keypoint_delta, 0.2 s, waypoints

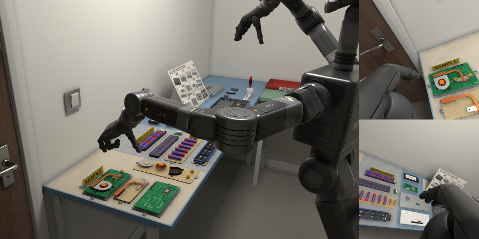R 285 173 1333, 0 100 0, -70 0 71, 96, tips 15 -12 123, 21 106 124, 4 106 125, -13 107 122, -28 104 102. L -181 492 961, 12 97 23, 97 -7 -23, 96, tips 15 12 123, 24 -105 124, 6 -106 125, -10 -40 66, -21 -39 60. Base. Camera 725, 1 37 93, 100 -3 0

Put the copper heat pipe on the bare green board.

R500500500500500500500500500 L494544527498503486499503490t500500500i500500500m500500500r500500500l500499500
